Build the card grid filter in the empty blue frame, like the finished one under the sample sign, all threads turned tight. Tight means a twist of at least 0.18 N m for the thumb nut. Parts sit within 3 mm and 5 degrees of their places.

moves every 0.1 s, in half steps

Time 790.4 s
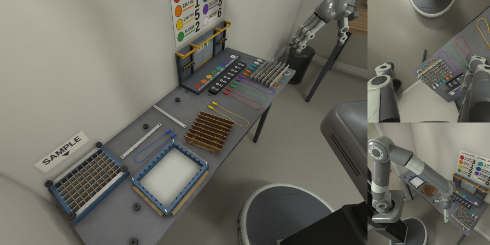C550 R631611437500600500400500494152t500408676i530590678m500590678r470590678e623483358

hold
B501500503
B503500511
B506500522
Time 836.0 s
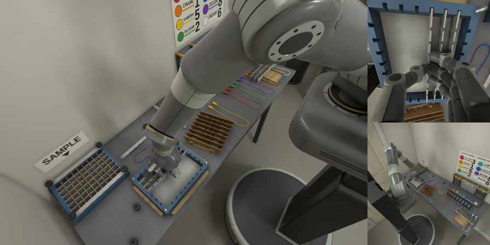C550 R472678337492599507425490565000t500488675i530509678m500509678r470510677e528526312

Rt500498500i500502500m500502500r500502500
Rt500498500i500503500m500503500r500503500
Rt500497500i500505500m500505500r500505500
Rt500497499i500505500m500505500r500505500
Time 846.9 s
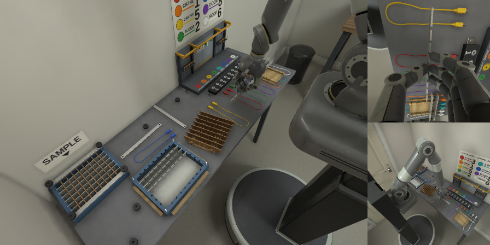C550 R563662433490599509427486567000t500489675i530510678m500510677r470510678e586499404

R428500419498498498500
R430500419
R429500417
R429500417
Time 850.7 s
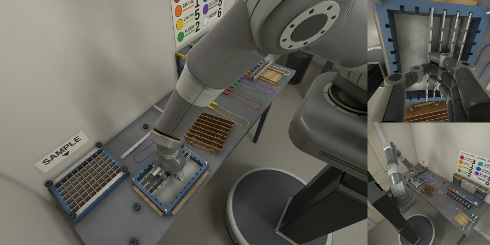C550 R477677333493599507425490565000t500489675i530510678m500510677r470510678e530523313

R502508502
hold
R500502502
hold
Rt500510496i500495498m500496499r500495498
Rt500503499i500498500m500499500r500498500
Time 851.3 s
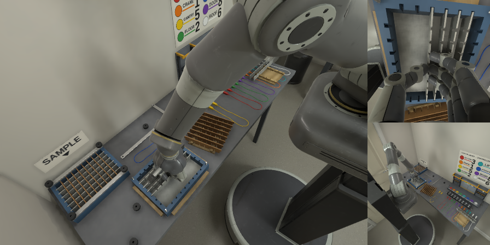C550 R477678333492599507425490565000t500488675i530510678m500510677r470509678e530524313

Rt500499500i500501500m500501500r500501500
Rt500498500i500502500m500502500r500502500
Rt500497500i500504500m500504500r500504500
Rt500496499i500505500m500505500r500505500
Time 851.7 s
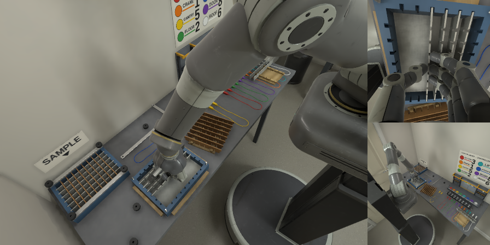C550 R477678333492599507425490565002t500485676i530511677m500511677r470510677e530524313

Ri500505500m500505500r500505500
Rt500498500i500506501m500506501r500506501
Ri500506501m500506501r500506501
hold
Ri500506502m500506502r500506502
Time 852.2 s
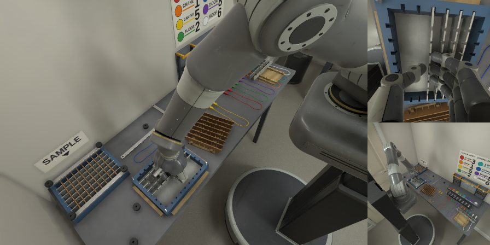C550 R477678332492599507425490565007t500483675i530513676m500514676r470513677e530524313

Rr500506502
Ri500506502m500506502
R496500504t500502500i500502502m500502502r500502502
R496490504t500502499i500502501m500502501r500501501
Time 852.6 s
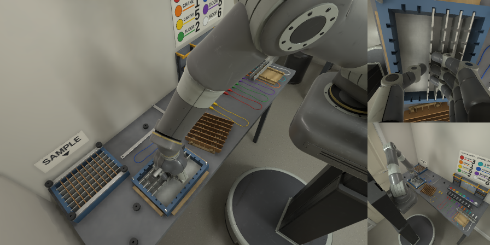C550 R477678332492599507425490565008t500483675i530514677m500515677r470514678e530524313

R496474506t500507498i500498500m500499500r500498500
R507456515t500512495i500494498m500495498r500494498
R522444528t500512495m500494498r500493497
R544460553t500496502i500500501m500500501r500501501
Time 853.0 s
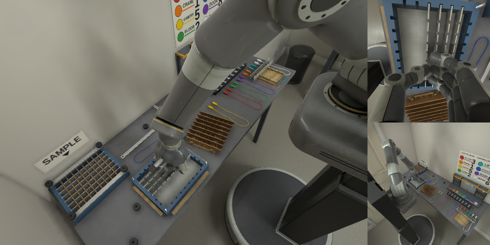C550 R480668337492599507425489565000t500493672i530510676m500512676r470509676e534516315

R562484575i500503502
R569496585
R569498585
R571500585502502500500
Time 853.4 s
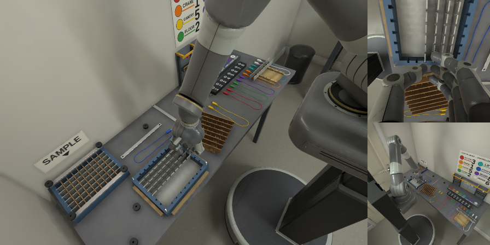C550 R496667356492599507425489565005t500485675i530513678m500514678r470513678e536508331

R571500585
R569500585
R569500585
R571500585
